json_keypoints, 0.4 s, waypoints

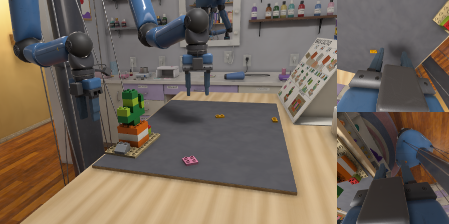R 300 -209 74, 0 0 -100, -98 -21 0, 43. L 529 67 126, 0 0 -100, -78 -62 0, 49. Base. Camera 1035 -624 321, -65 70 -29, 74 67 -5
{"right": {"points": [300.1, -208.8, 193.7, 330.7, -201.8, 73.6, 268.8, -215.2, 73.7]}, "left": {"points": [529.0, 67.3, 246.1, 501.7, 45.7, 126.1, 556.1, 88.7, 126.0]}, "base": [0.0, 0.0, 0.000]}

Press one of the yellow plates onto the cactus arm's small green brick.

{"right": {"points": [300.3, -208.8, 193.6, 330.8, -201.9, 73.5, 268.8, -215.4, 73.7]}, "left": {"points": [550.0, 173.3, 172.9, 526.8, 147.8, 52.8, 573.0, 199.5, 52.9]}, "base": [-0.3, 0.1, 0.000]}
